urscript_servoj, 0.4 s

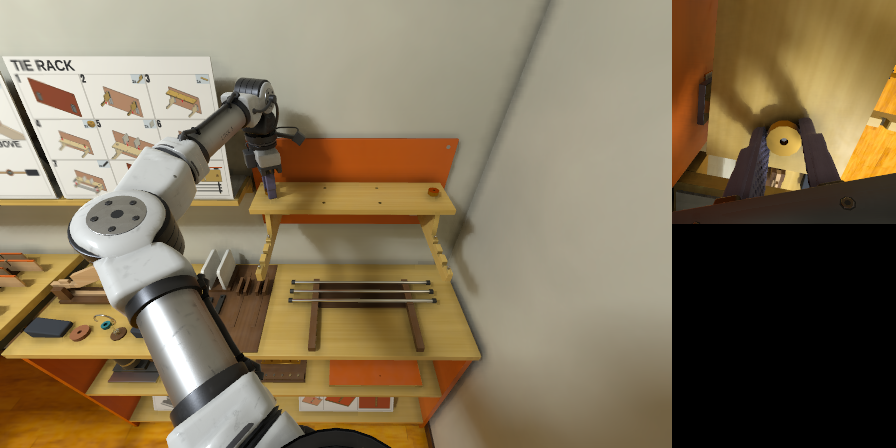R joints -50 108 87 66 -104 -100 -134, 835 170 371, 1 2 -100, -89 -45 -1, 27. Torso joints 684. Base. Head 0 39. Camera 256 0 730, 78 0 -63, 0 -100 0
servoj([-0.8719, 1.8891, 1.5187, 1.1452, -1.8208, -1.7466, -2.3350])
rq_move(191)
set_torso([0.684])
set_base([0.000, 0.000, 0.0000])
set_head([0.0002, 0.6822])

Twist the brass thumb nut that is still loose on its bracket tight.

servoj([-0.8685, 1.8583, 1.4743, 1.1415, -1.7789, -1.7765, -1.4470])
rq_move(213)
